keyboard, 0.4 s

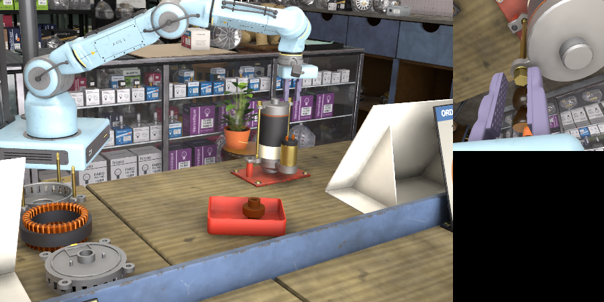R 181 304 1533, 0 100 -1, -96 -1 -29, 22. Base. Camera 527, 1 29 96, 100 -3 0

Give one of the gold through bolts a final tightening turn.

> w1 e18 x22
